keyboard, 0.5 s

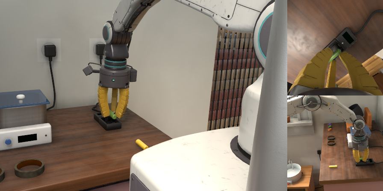R -79 314 886, -3 100 6, 0 -6 100, 21. Camera 352, 1 27 96, 100 -5 0

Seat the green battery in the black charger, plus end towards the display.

> f6 k3 e2 l2 x6
